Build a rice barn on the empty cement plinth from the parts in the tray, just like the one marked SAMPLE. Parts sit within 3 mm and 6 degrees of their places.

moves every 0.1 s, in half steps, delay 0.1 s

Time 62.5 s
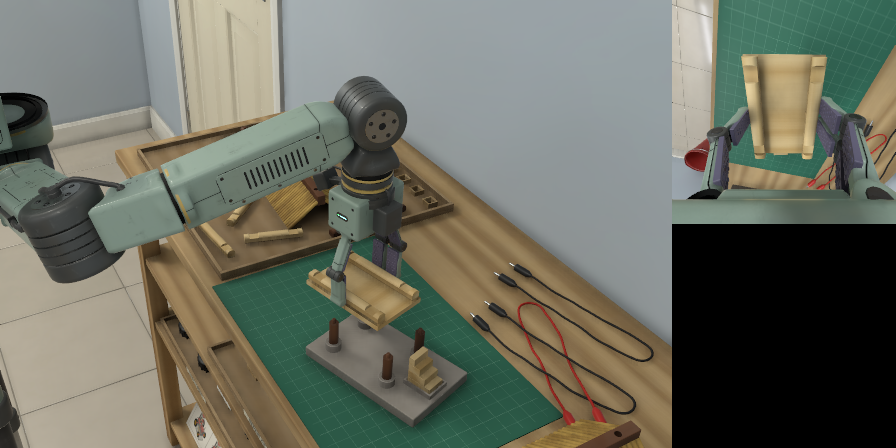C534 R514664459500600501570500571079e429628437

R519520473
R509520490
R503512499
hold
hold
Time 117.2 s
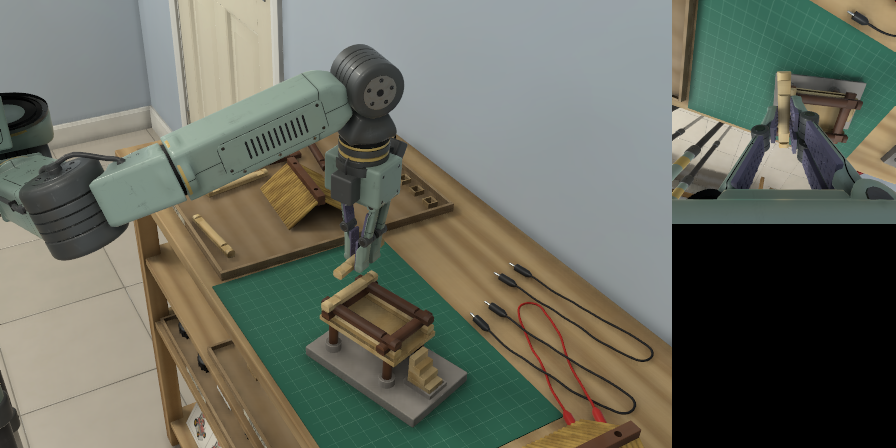C534 R513656466499600501579501439013e431622440

R556502417497510497500
R543518436497508497500
R530532459497506497500
R517534480498504499500
R508524494
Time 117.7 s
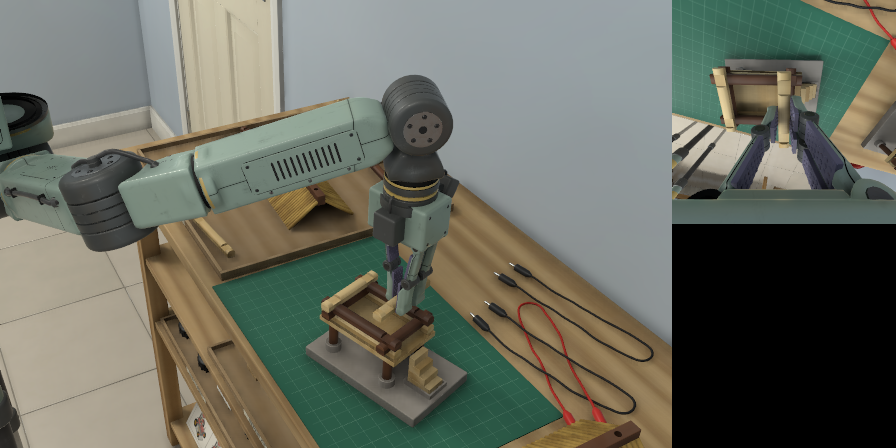C534 R525658446500600500574500432013e439624446

R502512501
hold
hold
R502500501
hold
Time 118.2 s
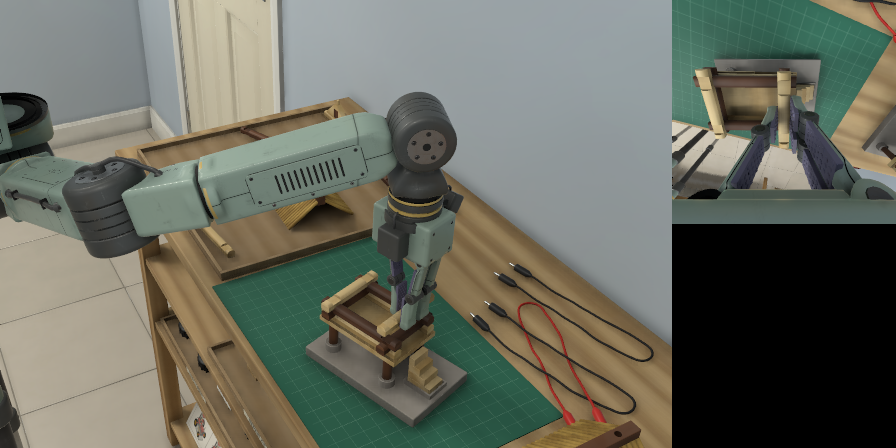C534 R526661446500600500573500432013e439626445

R500502500
R500510500
R500516500
R500520500
R500516500
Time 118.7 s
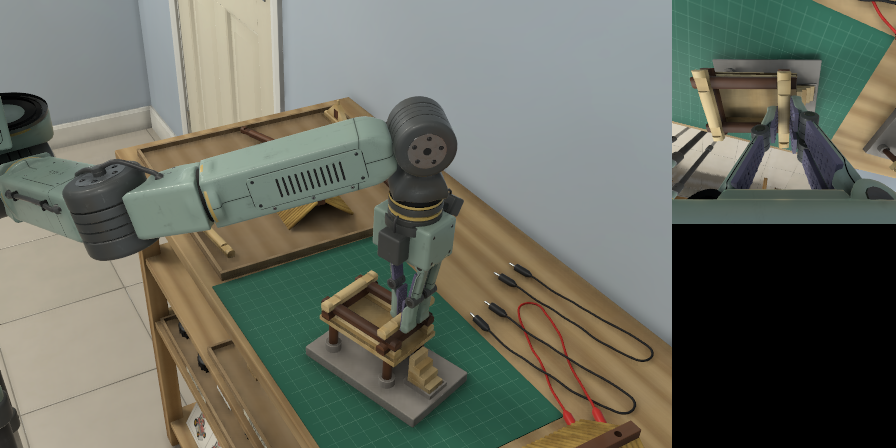C534 R526663446500600500573500432013e439627445

R500512500
R500510500
hold
hold
R500502500500500500519
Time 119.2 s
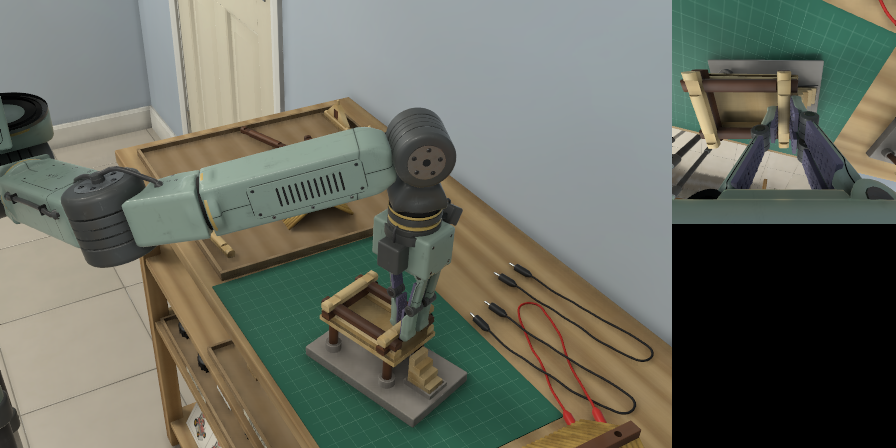C534 R526666446500600500573500432013e439628444

hold
hold
hold
hold
hold
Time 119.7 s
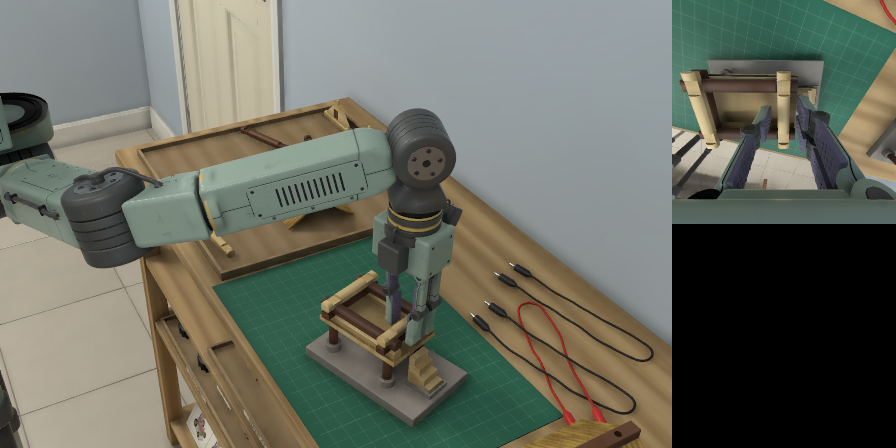C534 R526666446500600500573500432032e439628444

hold
R500490500
R500476500
R494462511
R486452523
R472456548498502499500
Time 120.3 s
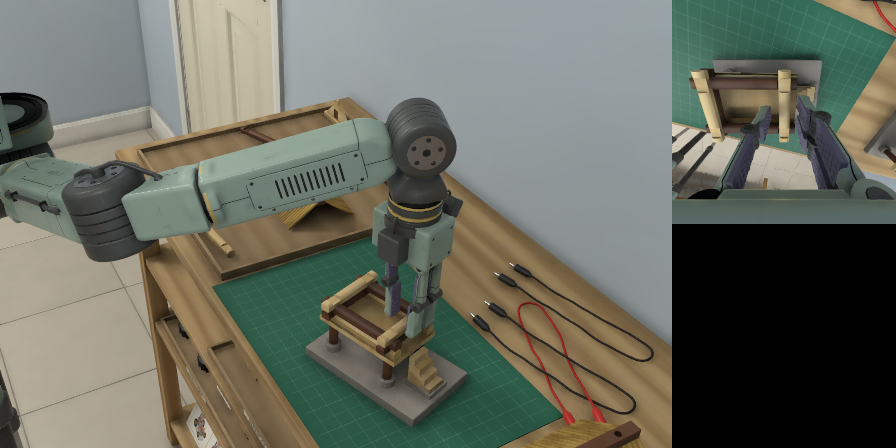C534 R526662446500600500573500432032e439626445

R460472573
R451488589500504500500
R447498594502504501500
R444506598502504501500
R444512598
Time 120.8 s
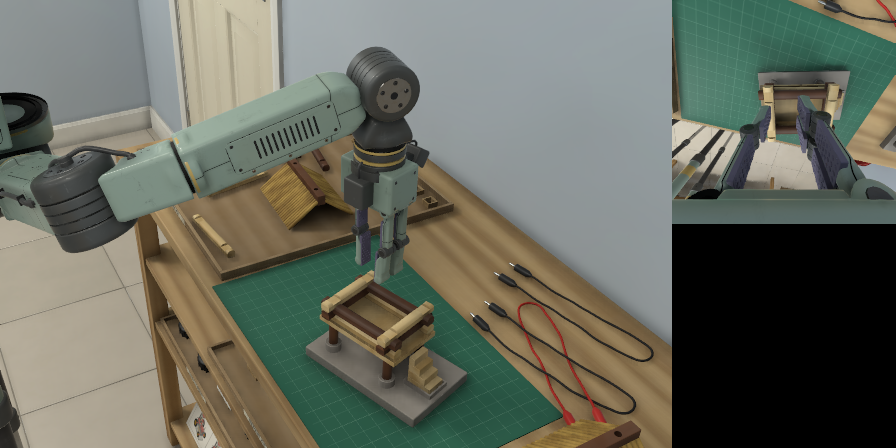C534 R515655465501600499571499430032e432621441

R446514598501504503500
R446516598
R445516600502504501500
R445516600
R445518600504504501500
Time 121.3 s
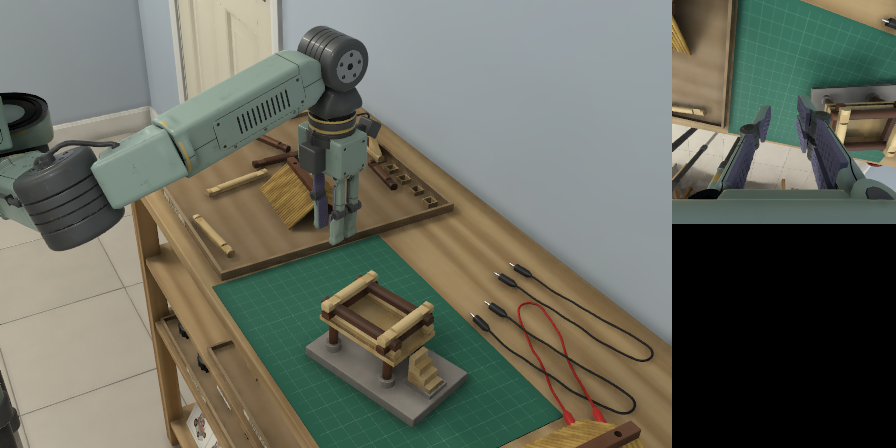C534 R500659491501600499569498428032e429619440

R446518596
R446516598501502503500e532510519
R445516600501504503500e543516524
R448518599e541504530
R446516598502504501500e537490537
